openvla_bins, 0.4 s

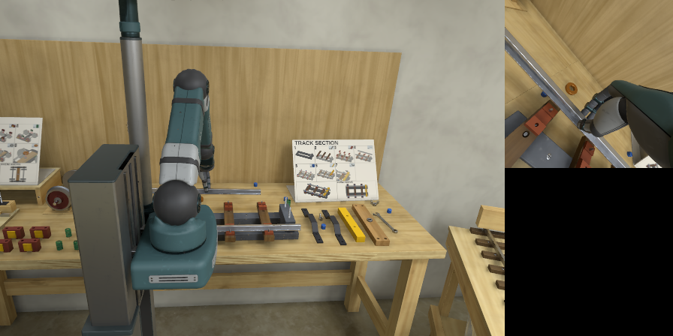R -194 82 1524, 7 92 38, -13 -37 92, 7, tips 16 35 125, 21 58 125, 4 57 125. Base. Camera 781, 4 -93 -37

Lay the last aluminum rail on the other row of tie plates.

127 128 128 128 128 128 0 127 128 128 128 128 128 128 128 128 136 128 121
